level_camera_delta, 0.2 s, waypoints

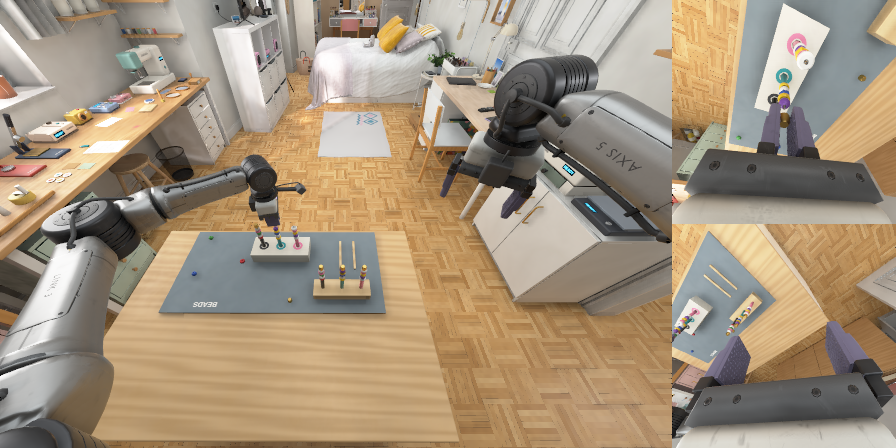R 256 273 308, 0 100 0, 85 0 -53, 94. L -196 514 472, 0 100 0, 18 0 -98, 13. Base. Camera 704, 0 75 66, 100 0 0

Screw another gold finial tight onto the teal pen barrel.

R500501500 L500500500500481500487 B500500500
